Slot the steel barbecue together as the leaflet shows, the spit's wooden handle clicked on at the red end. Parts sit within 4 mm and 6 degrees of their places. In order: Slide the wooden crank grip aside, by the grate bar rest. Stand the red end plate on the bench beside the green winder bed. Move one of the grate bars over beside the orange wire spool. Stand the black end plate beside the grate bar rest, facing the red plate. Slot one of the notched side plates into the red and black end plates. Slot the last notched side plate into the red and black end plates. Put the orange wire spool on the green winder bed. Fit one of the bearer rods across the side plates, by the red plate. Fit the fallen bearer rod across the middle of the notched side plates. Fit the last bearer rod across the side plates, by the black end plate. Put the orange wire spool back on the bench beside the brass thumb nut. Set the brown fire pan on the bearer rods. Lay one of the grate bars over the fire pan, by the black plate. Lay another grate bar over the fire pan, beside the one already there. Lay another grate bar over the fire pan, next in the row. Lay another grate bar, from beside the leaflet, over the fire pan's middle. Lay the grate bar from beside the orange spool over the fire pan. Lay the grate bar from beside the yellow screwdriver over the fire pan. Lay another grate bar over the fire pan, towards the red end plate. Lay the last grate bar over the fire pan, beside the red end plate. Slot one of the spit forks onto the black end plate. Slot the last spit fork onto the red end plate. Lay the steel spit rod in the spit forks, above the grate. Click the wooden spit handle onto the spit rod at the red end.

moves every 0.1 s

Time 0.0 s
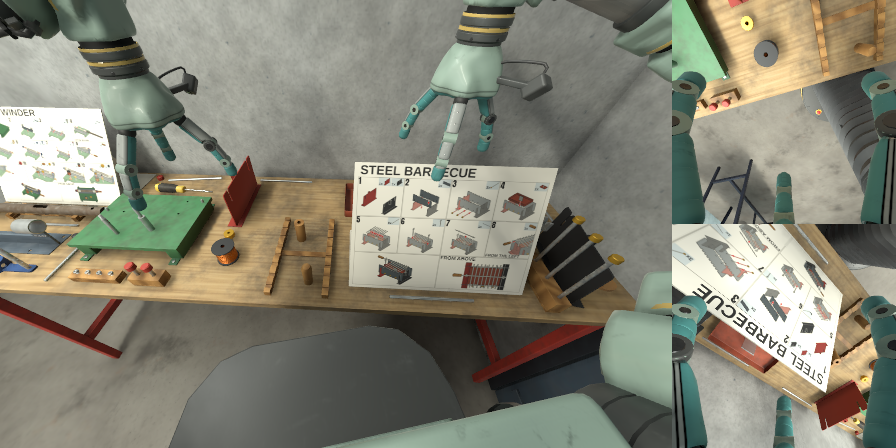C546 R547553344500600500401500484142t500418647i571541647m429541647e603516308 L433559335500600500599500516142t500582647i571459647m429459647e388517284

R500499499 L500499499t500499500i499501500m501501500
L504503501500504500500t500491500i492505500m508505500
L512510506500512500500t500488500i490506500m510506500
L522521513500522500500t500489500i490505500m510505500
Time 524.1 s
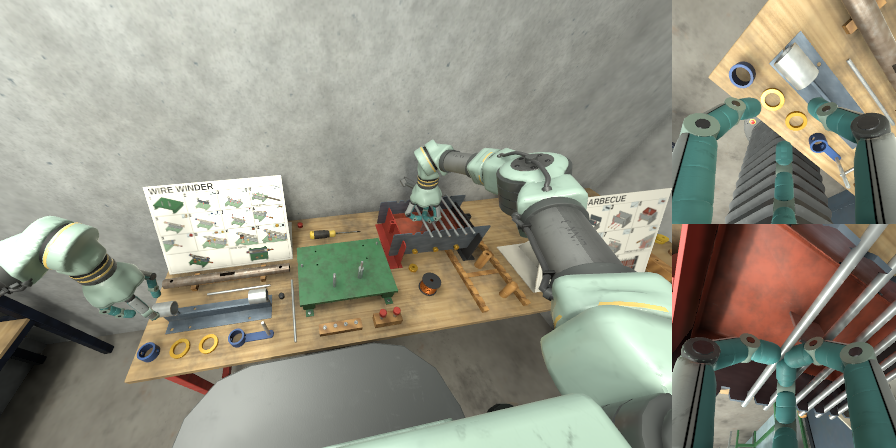C546 R576643391517598498598483513002t500488631i505506632m495505632e584561327 L387636310500600501509499600064t500541651i535480651m466480651e358567246

Lt500547497i542476497m458475497
Li530483495m470483495
Ri478483471 Lt500518495
Rm523484470 Lt500507498
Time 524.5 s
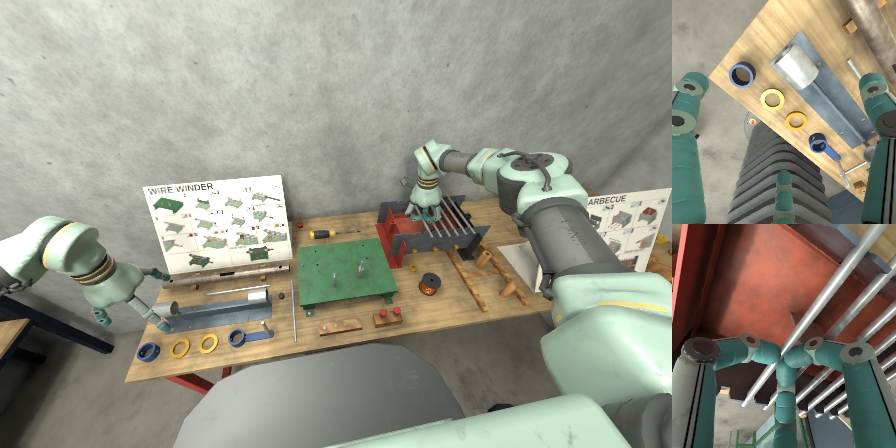C546 R576643391517598498598483513002t500488631i505506632m495505632e584561327 L387636310500600501509499600142t500582647i570460647m430460647e358567246

Ri479483471m522484470
Lt500499500
Rt500519485i479484472m522484471 Lt500499500
Rt500514489i485487480m516487480
Rt500504497i498495494m502495494
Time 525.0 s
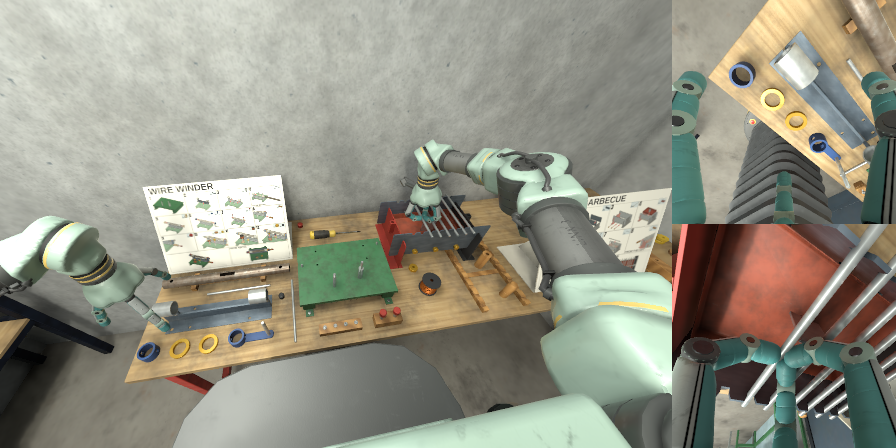C546 R576643391517598498598483513002t500488631i505506632m495505632e584561327 L387635310500600501509499600142t500582647i571459647m429459647e358567246

Rt500496501i509501500m491502500
Rt500495502i509502501m489503501
Rt500495503m490503502
Ri505502502m493502502
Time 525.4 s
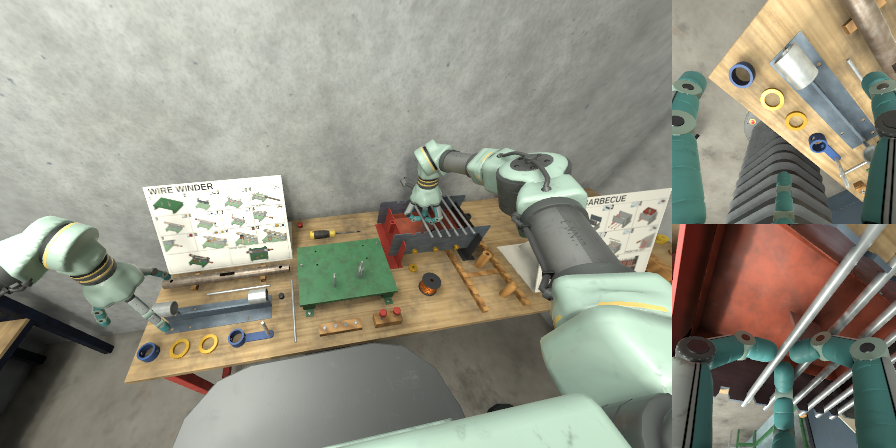C546 R576643391517598498598483512016t500484632i513507631m486508632e583561327 L387635310500600501509499600142t500582647i571459647m429459647e358567246

R501499498t500499500i502501501m499501500
R501498498t500501500m501500500 L502499500500501500500
R501495498i500500501 L506499505498506501500
R501491498t500501500 L511500512496513502500
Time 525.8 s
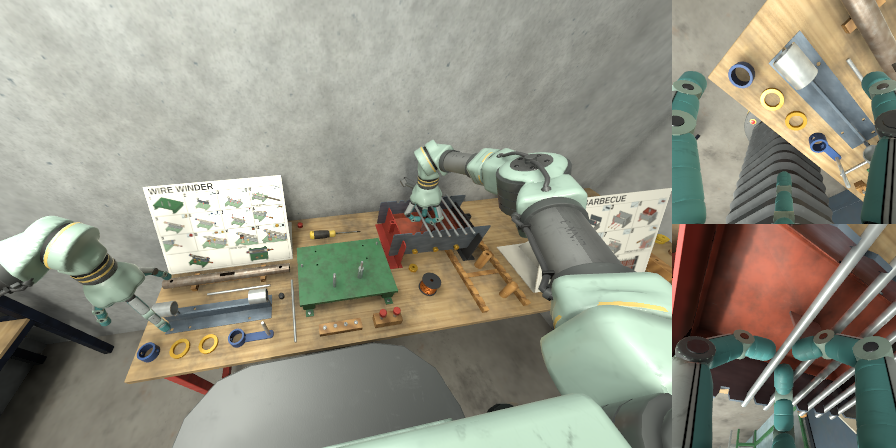C546 R576643391517598498598483512018t500483633i515508632m485508632e583561327 L388636311500600500510500599142t500582647i571459647m429459647e358567247

R501487498 L518501522494521503500
R501485498 L523503528492527504500
R501482498 L527503532491530505500
R501480499 L527503533491532506500
